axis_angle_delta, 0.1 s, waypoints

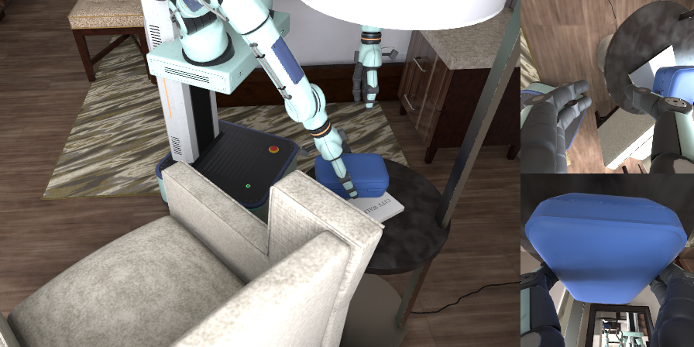R 629 -380 710, 45 22 -87, -44 90 0, 126, tips 0 -77 177, 15 69 178, -15 74 178. L 593 -111 794, 12 -23 -97, 47 -85 26, 58, tips 0 41 177, 15 -39 178, -15 -39 178. Camera 809 -1329 1558, -32 67 -67, 90 43 -1

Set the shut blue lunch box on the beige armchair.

right position: -5.0 -1.8 0.4; rotation: 0.02 -0.03 -1.00 4.6; gripper: 11.1; thumb: 0.0 3.4 0.2; index: 0.0 -2.1 0.1; middle: 0.0 -3.0 0.1
left position: 0.0 0.0 0.0; rotation: -0.78 -0.62 -0.11 0.7; gripper: 5.9; thumb: 0.0 0.1 0.1; index: 0.0 0.0 0.0; middle: 0.0 0.0 0.0
